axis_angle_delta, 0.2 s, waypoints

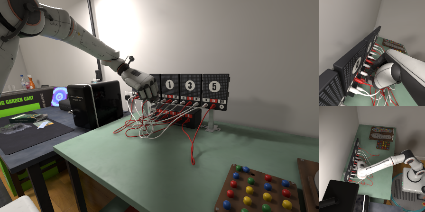R 714 93 907, 35 -6 -93, 0 -100 6, 0, tips 30 54 177, 30 77 178, 9 62 105, -14 57 94, -30 56 85. Base. Camera 131 -386 1097, 77 58 -28, 59 -81 -6

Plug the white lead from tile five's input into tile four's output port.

position: 0.0 0.0 0.0; thumb: 0.2 0.7 -0.2; index: 0.1 -0.5 -0.2; middle: 0.0 0.0 -0.1; ring: 0.0 -0.1 0.0; little: 0.0 0.0 0.0
base: 0.0 0.0 0.0
